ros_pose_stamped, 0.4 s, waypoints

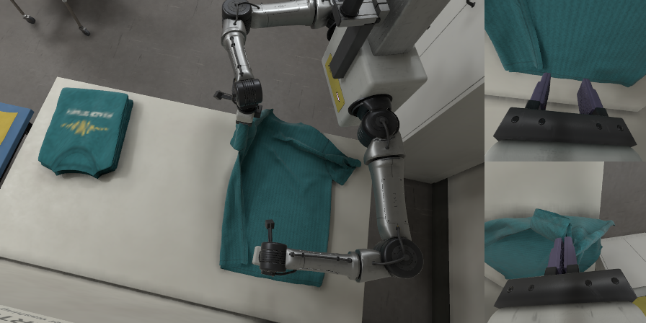R 423 95 198, -1 -1 -100, -34 -94 1, 3. L 417 559 108, 0 0 -100, -94 34 0, 48. Base. Camera 534 575 1138, -8 -33 -94, -99 14 3
right_pose: {position: {x: 0.4226, y: 0.0953, z: 0.1980}, orientation: {x: 0.985, y: -0.173, z: -0.003, w: 0.003}}
right_gripper: {position: 0.0027}
left_pose: {position: {x: 0.4165, y: 0.5592, z: 0.1083}, orientation: {x: 0.574, y: -0.819, z: 0.000, w: 0.001}}
left_gripper: {position: 0.0477}
base: {forward: 0.0000, left: 0.0000, turn_left: 0.000}

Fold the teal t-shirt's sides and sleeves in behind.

right_pose: {position: {x: 0.4264, y: 0.0941, z: 0.1965}, orientation: {x: 0.985, y: -0.173, z: -0.002, w: 0.003}}
right_gripper: {position: 0.0013}
left_pose: {position: {x: 0.4164, y: 0.5592, z: 0.1084}, orientation: {x: 0.574, y: -0.819, z: 0.000, w: 0.001}}
